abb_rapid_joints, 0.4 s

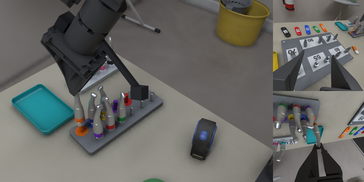R joints 25 11 94 43 87 12, 430 -104 131, 46 28 -84, -28 95 16, 12. L joints -61 -3 138 60 26 77, 300 376 134, 73 -53 -43, -58 -82 4, 75. Camera 79 142 528, 46 -56 -69, -75 -66 2
T_ROB_R: MoveAbsJ [25.4,11.1,93.7,42.6,87.0,12.4], vmax, fine, tool0;
T_ROB_R: g_MoveTo 12.4;
T_ROB_L: MoveAbsJ [-60.7,-3.3,138.0,59.6,26.3,76.6], vmax, fine, tool0;
T_ROB_L: g_MoveTo 75.0;

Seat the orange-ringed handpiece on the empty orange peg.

T_ROB_R: MoveAbsJ [25.4,10.8,95.8,40.3,87.1,12.4], vmax, fine, tool0;
T_ROB_R: g_MoveTo 2.4;
